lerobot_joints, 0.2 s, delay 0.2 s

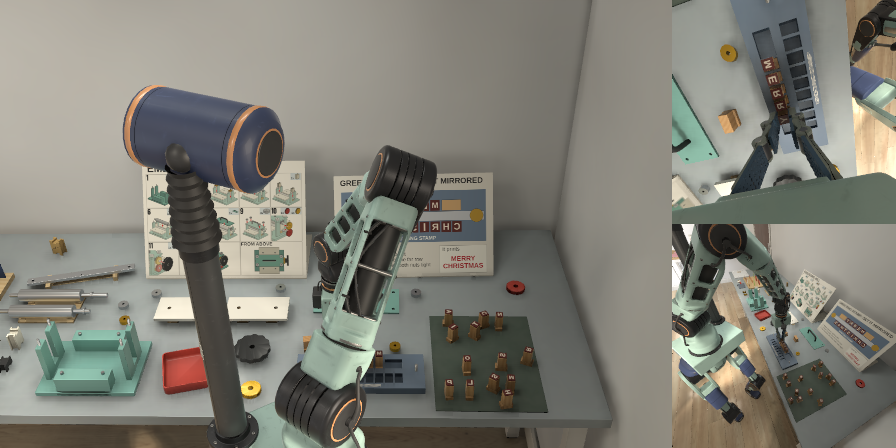R joints -20 35 45 125 -44 37 -52, 233 330 864, 0 0 -100, -52 -86 0, 17. Torso joints 357. Base. Camera -286 -713 2015, 37 73 -58, 88 -47 -4
{"j1.pos": -20.3, "j2.pos": 35.5, "j3.pos": 44.8, "j4.pos": 125.1, "j5.pos": -43.6, "j6.pos": 36.5, "j7.pos": -52.1, "grip.pos": 12, "t1.pos": 356.8, "forward.pos": 0.0, "left.pos": 0.0, "turn_left.pos": 0.0}

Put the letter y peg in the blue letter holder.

{"j1.pos": -21.3, "j2.pos": 36.3, "j3.pos": 43.6, "j4.pos": 125.0, "j5.pos": -44.7, "j6.pos": 35.6, "j7.pos": -51.0, "grip.pos": 7, "t1.pos": 356.7, "forward.pos": -0.2, "left.pos": 0.1, "turn_left.pos": 0.0}
